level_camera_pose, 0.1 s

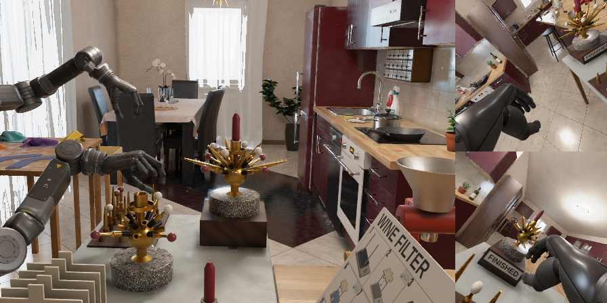R -184 335 1191, 68 73 3, 73 -68 2, 27, tips 15 26 125, 24 68 126, 6 67 126, -10 40 66, -21 39 60. L -332 207 1577, 9 100 1, -99 9 -9, 26, tips 15 -26 125, 21 -67 125, 4 -67 125, -12 -67 122, -28 -70 109. Base. Camera 1391, 0 20 98, 100 -2 0
R454584548568573503573432502027t500500500i500500500m500500500r500500500l500500500 L417552644509600501401509491026t500500500i500500500m500500500r500500500l500500500 B500500500

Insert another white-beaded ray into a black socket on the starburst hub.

R453586552556582495582444506027 L417552644509600501401509491025i500500499m499500500
